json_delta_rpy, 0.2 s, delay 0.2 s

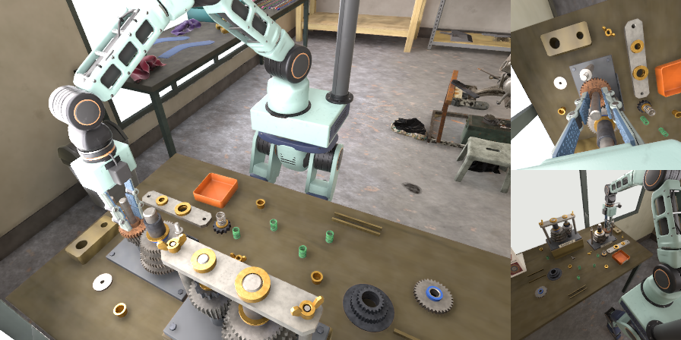R 602 -129 131, 0 0 -100, -100 -1 0, 29. Base. Camera 855 392 649, -64 -42 -64, -50 87 -7

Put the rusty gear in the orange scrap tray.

{"arm": {"position": {"x": -3.1, "y": 0.9, "z": 4.0}, "grip": 0.01}}
